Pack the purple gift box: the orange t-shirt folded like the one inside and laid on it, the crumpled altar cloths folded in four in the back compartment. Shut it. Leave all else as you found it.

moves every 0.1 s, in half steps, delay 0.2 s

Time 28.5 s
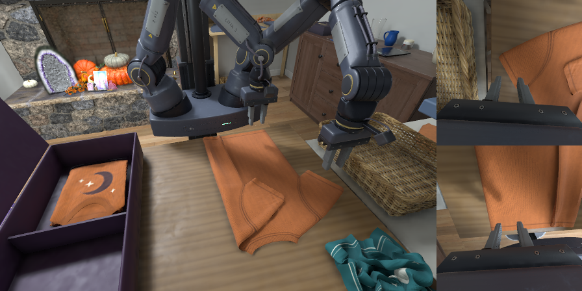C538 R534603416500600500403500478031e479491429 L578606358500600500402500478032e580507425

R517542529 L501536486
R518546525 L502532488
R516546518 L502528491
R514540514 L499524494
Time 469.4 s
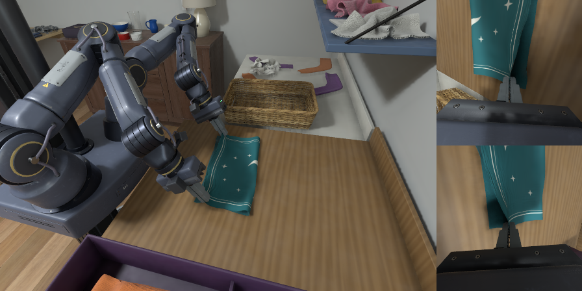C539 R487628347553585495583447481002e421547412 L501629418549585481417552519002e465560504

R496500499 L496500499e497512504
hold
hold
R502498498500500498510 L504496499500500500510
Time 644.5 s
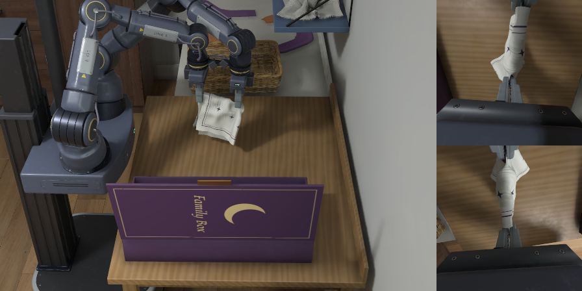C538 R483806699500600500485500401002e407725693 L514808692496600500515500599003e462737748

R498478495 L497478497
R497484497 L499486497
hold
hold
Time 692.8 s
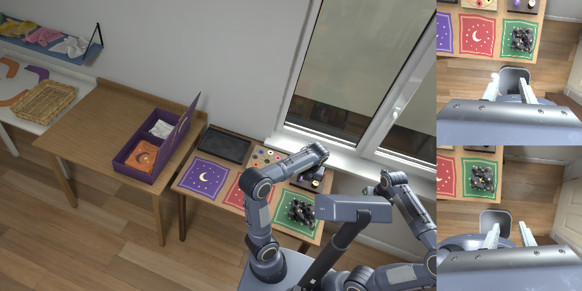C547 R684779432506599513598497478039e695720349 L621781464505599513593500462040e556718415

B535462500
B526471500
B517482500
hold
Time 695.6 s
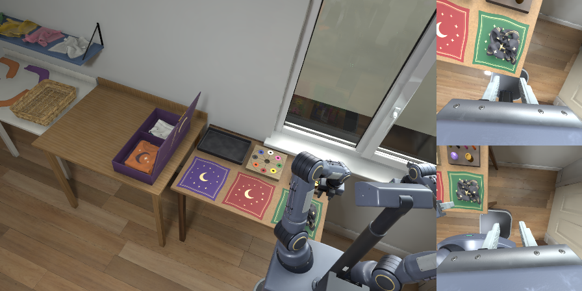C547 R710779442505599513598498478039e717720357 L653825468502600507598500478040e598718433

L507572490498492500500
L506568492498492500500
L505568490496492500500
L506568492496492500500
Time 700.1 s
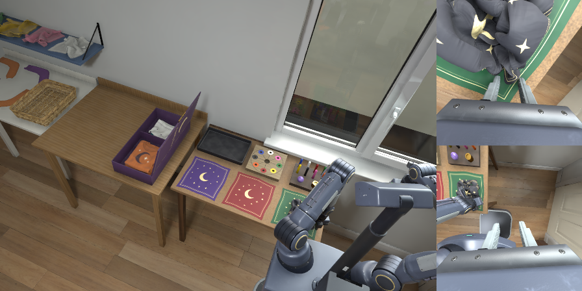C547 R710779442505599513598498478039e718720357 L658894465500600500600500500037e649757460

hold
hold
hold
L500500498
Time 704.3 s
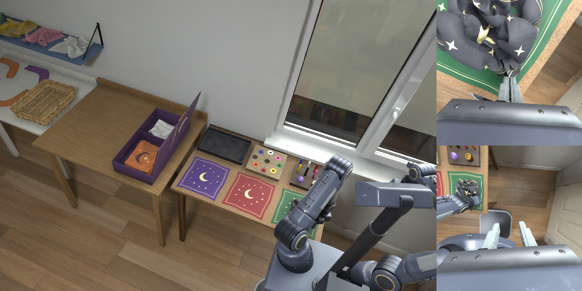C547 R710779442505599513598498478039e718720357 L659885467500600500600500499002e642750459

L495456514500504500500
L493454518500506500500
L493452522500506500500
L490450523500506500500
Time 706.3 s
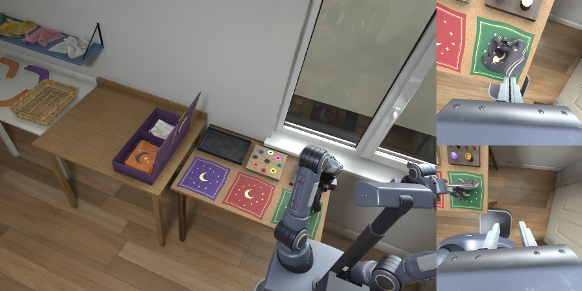C547 R710779442505599513598498478039e718720357 L653835484500600503598500478002e606725447

L498472502500504500500
L498482500
hold
hold
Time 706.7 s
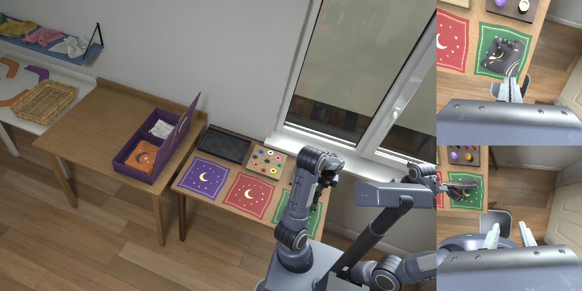C547 R710779442505599513598498478039e718720357 L653829485501600503597500475002e603723445

hold
hold
hold
hold
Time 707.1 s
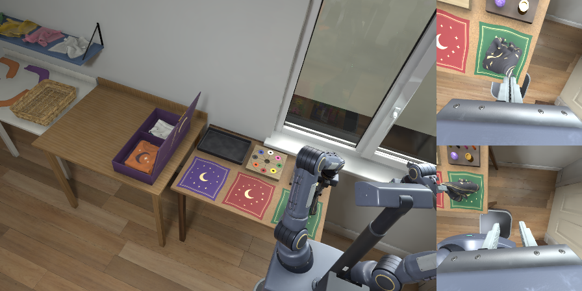C547 R710779442505599513598498478039e718720357 L653829485501600503597500475002e603723445

hold
hold
hold
hold
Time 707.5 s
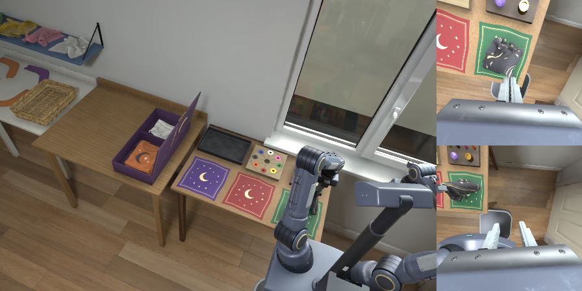C547 R710779442505599513598498478039e718720357 L653829485501600503597500475002e603723445

hold
hold
hold
hold
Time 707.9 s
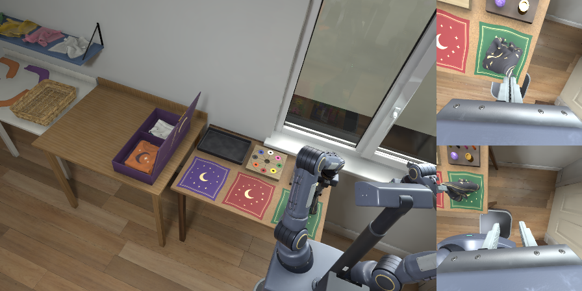C547 R710779442505599513598498478039e718720357 L653829485501600503597500475002e603723445

hold
hold
L498488500
L498476500502502498500
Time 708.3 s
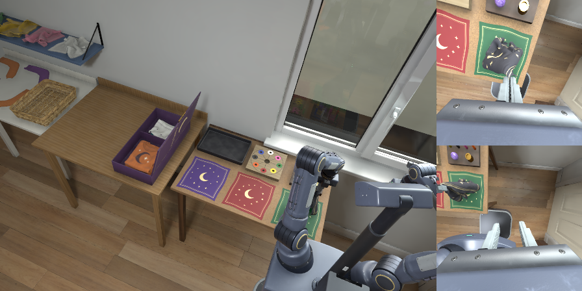C547 R710779442505599513598498478039e718720357 L653829485501600503597500475002e603723445

L500466500
L500464500502504500500
L500460502
L500458502502504500500
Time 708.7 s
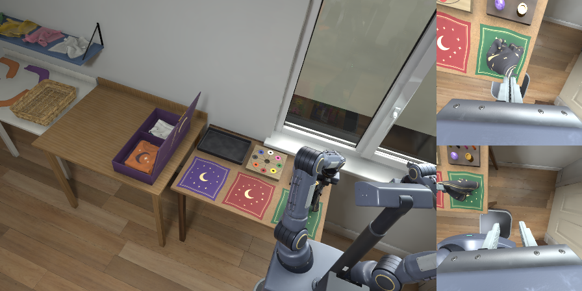C547 R710779442505599513598498478039e718720357 L653823486501600504597500474002e600722442

L498456502
L496454502502504498500
L496452502
L496450500502504500500
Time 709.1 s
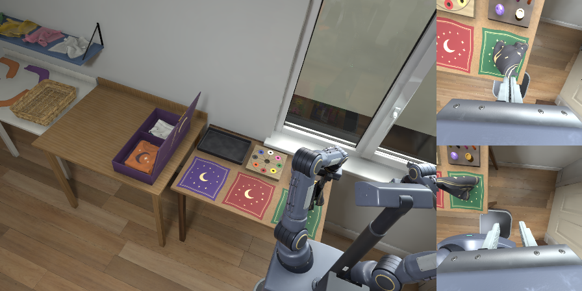C547 R710779442505599513598498478039e718720357 L652814487502600505596500472002e597721439

L496448500502504500500
L496446500502504500500
L496446502502504500500
L496444500502504498500
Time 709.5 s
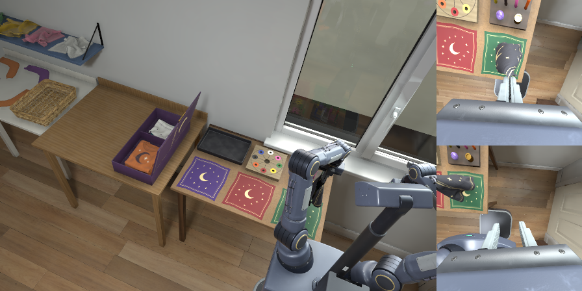C547 R710779442505599513598498478039e718720357 L652803487502600507595500469002e593719436

L494444500502504498500
L492444499502504500500
L492446499502506500500
L492444497502506500500
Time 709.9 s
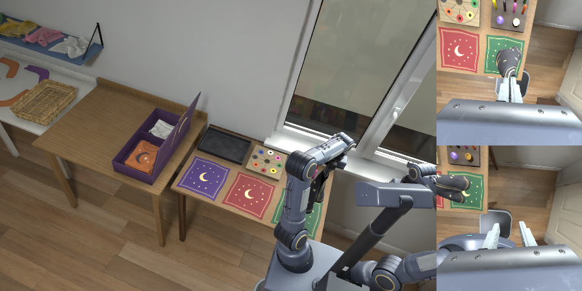C547 R710779442505599513598498478039e718720357 L651792487503600508594500467002e590719433

L489442491502506500500
L485440487502508500500
L481444483502508500500
L479448481502506500500
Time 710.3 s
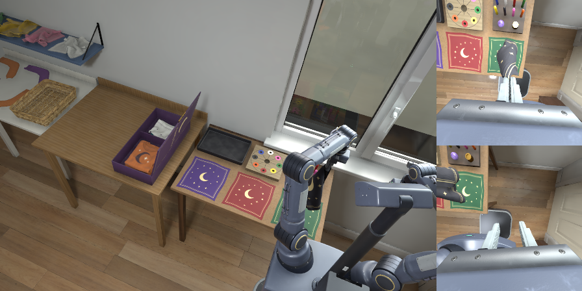C547 R710779442505599513598498478039e718720357 L649780486504600509592500462002e586718430

L479460479500506500500
L479466477500506500500
L480476475500506500500
L478480471502508500500
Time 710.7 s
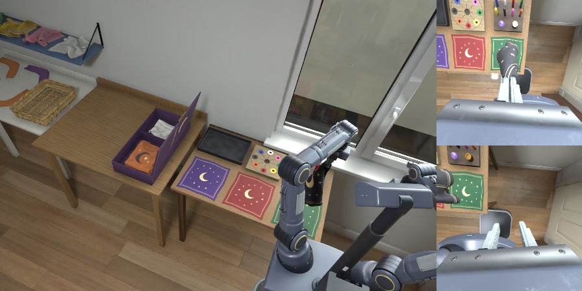C547 R710779442505599513598498478039e717720357 L645771482504599510591500458002e582718427

L476486468500508500500
L476488466500506502500
L476490466500506502500
L478492467500506500500
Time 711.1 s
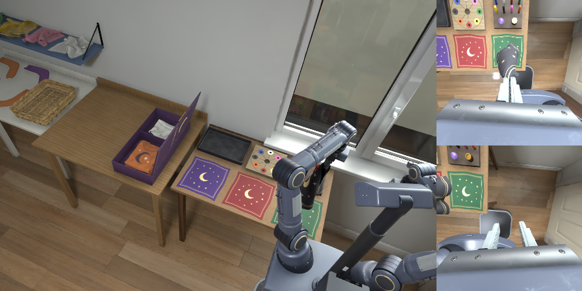C547 R710779442505599513598498478039e717720357 L640768476504599510588501453002e576718423

L478494467500506500500
L482496471
L489498481
hold
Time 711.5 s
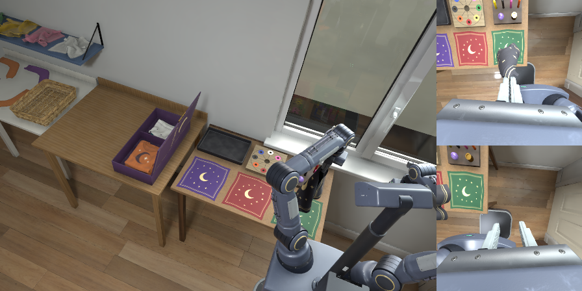C547 R710779442505599513598498478039e717720357 L636767470505599510587501450002e570719419

hold
hold
hold
hold
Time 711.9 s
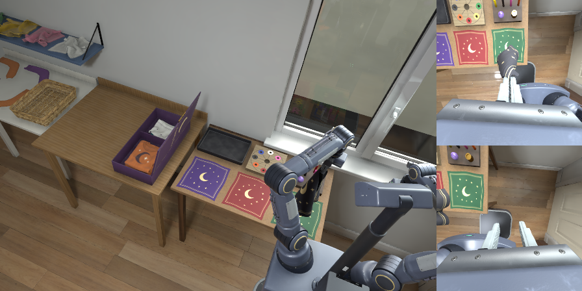C547 R710779442505599513598498478039e717720357 L635767469504599510587501450002e570719418

hold
hold
hold
L498498498
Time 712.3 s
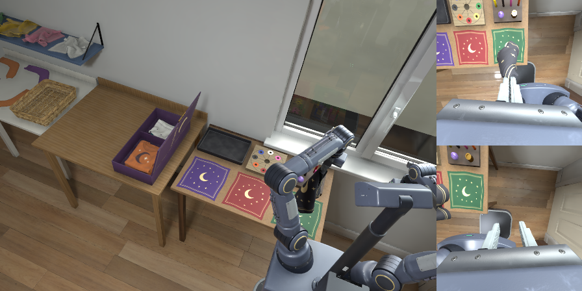C547 R710779442505599513598498478039e717720357 L635767469504599510587501450002e570719418

hold
hold
hold
hold
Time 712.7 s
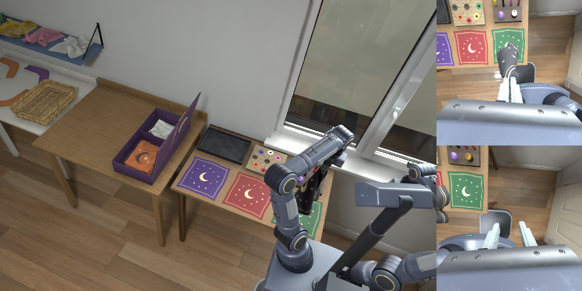C547 R710779442505599513598498478039e717720357 L635767469504599510587501450002e570719418

hold
hold
hold
hold
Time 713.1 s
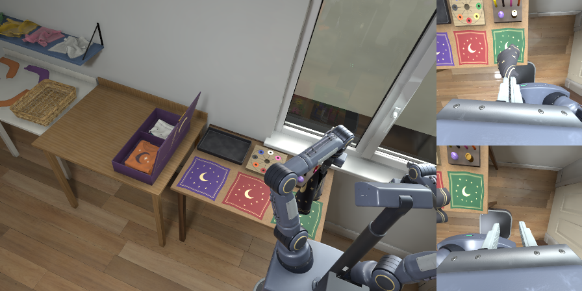C547 R710779442505599513598498478039e717720357 L635767469504599510587501450002e570719418

hold
hold
hold
hold
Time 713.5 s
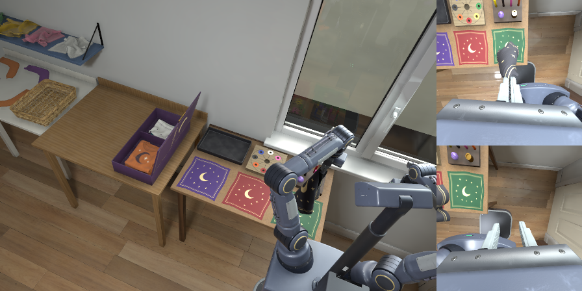C547 R710779442505599513598498478039e717720357 L635767469504599510587501450002e570719418

hold
hold
B498501500
B492506500
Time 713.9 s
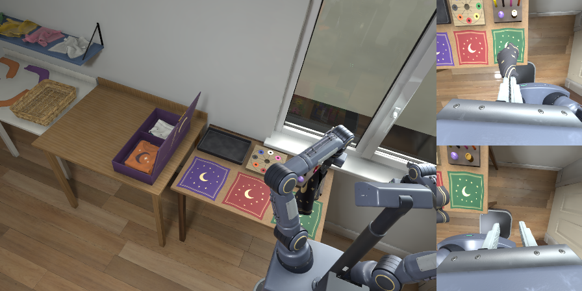C547 R710779442505599513598498478039e717720357 L635767469504599510587501450002e570719418

B484512500
B474520499
B465526499
B457532499
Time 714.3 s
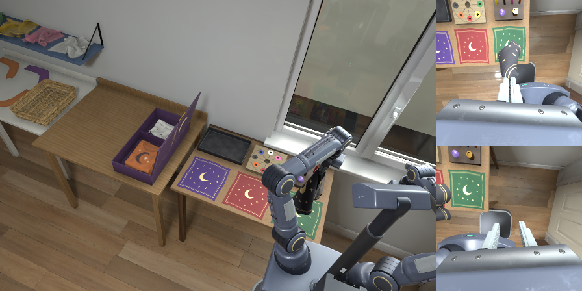C547 R704779438505599513598498478039e711720353 L629767466504599510587501450002e563719414

B452535500
L500500500500502500500 B447539499
B447540499
B445541499
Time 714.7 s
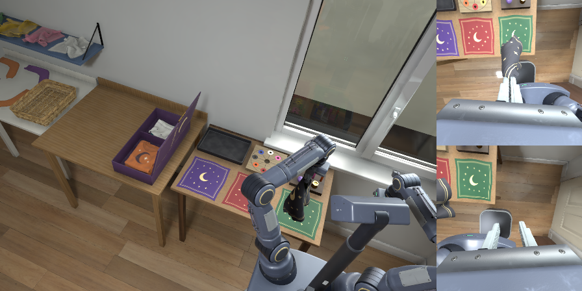C547 R682779425505599513598498478039e690720340 L608766453505599510586501450002e542719402

L498500500 B446540499
B448538499
B454534499
B460530500
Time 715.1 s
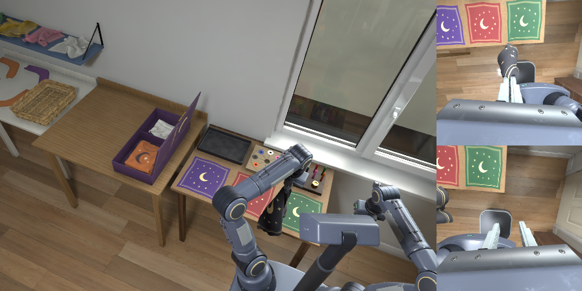C547 R658779411505599513597498478039e666720326 L584767438505599510586501449002e519719388

B466525500
B476518499
B485511499
hold
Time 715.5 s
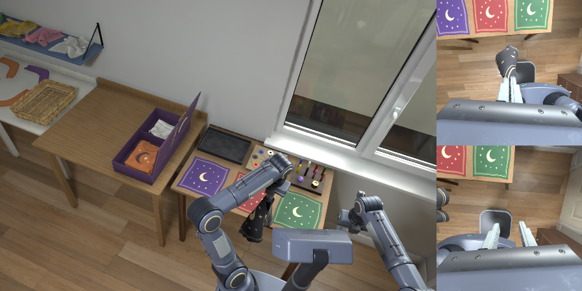C547 R642779401506599513597497477039e650720316 L568767429505599510586501449002e503719379

B499503500
B501506500
B500511500
B500516500
